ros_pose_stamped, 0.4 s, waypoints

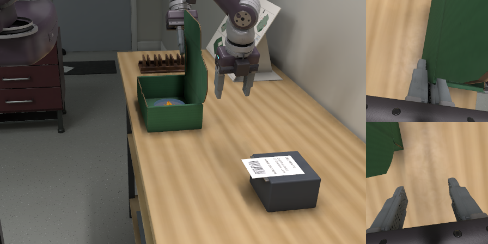R 585 -197 152, 3 29 -96, 100 2 4, 64. L 523 111 168, 2 -54 -84, -100 -2 -1, 7. Base. Camera 245 -1215 571, 19 88 -43, 98 -19 3
right_pose: {position: {x: 0.5846, y: -0.1971, z: 0.1520}, orientation: {x: -0.691, y: -0.708, z: -0.117, w: 0.089}}
right_gripper: {position: 0.0638}
left_pose: {position: {x: 0.5232, y: 0.1112, z: 0.1676}, orientation: {x: 0.683, y: -0.673, z: 0.206, w: 0.195}}
left_gripper: {position: 0.0071}
base: {forward: 0.0000, left: 0.0000, turn_left: 0.000}

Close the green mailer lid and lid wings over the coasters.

right_pose: {position: {x: 0.5845, y: -0.1682, z: 0.1549}, orientation: {x: -0.690, y: -0.704, z: -0.127, w: 0.112}}
left_pose: {position: {x: 0.5240, y: 0.1111, z: 0.1671}, orientation: {x: 0.684, y: -0.673, z: 0.205, w: 0.195}}
left_gripper: {position: 0.0003}
base: {forward: 0.0002, left: 0.0000, turn_left: 0.000}
